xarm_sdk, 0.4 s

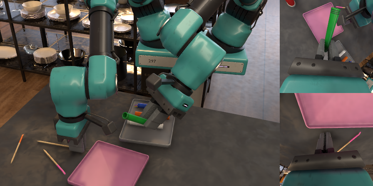R 800 -285 12, 0 0 -100, 100 -8 0, 3. L 803 -97 122, 32 -56 -76, -77 -62 13, 14. Camera 1379 -35 595, -82 -12 -56, -15 99 1
right.set_servo_cartesian([800.4, -284.5, 12.1, 180.0, 0.1, 85.5])
right.set_gripper_position(28)
left.set_servo_cartesian([802.5, -97.2, 122.4, 170.3, -39.2, -45.2])
left.set_gripper_position(125)

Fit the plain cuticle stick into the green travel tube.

right.set_servo_cartesian([804.2, -283.1, 33.1, 179.9, -0.4, 85.0])
right.set_gripper_position(4)
left.set_servo_cartesian([802.6, -97.4, 122.3, 170.3, -39.2, -45.2])
left.set_gripper_position(0)
